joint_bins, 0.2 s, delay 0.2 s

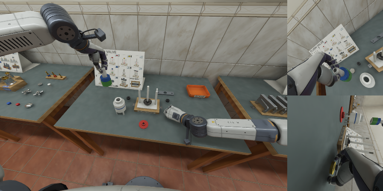R joints 79 58 -116 125 -13 -41 31, 520 -162 12, 78 -19 -60, 25 97 2, 39, tips 14 8 124, 15 81 125, 6 43 74, -10 41 63, -21 39 59. L joints 129 55 -110 108 87 -70 50, 556 235 298, 0 0 -100, -100 8 0, 17, tips 15 -29 124, 24 -61 125, 6 -61 125, -10 -43 56, -22 -42 51. Torso joints 607. Base. Head 3 45. Camera 131 5 541, 71 4 -70, 6 -100 0

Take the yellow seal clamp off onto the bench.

139 127 129 136 143 124 119 51 128 130 128 129 127 128 128 128 128 128 128 128 128 128 128 128 128 128 128 128 128 128 5 128 128 128 128 128 128 128 128 128 128 128 128 128 128 128 128 128 128 128 128 128
